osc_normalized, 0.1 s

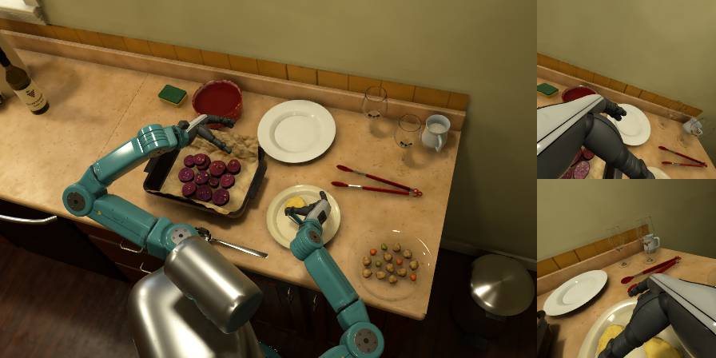R 475 253 84, -11 81 -58, 99 5 -11, 72, tips 15 -12 123, 15 105 124, 7 44 74. L 342 434 299, 71 -47 -53, -41 -88 23, 96, tips 15 12 123, 21 -106 124, 4 -106 125. Camera 192 -435 1421, 14 52 -84, 89 -43 -12

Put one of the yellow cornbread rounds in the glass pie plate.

[-0.049, 0.065, -0.056, -0.024, -0.043, 0.026, -0.49, 0.000, 0.000, 0.000, 0.000, 0.000, 0.000, 0.000, 0.000, 0.000, 0.000, 0.000, 0.000, 0.000, 0.000, 0.000, -1.00, 0.000, 0.000, 0.000, 0.000, 0.000, 0.000, 0.000, 0.000, 0.000]
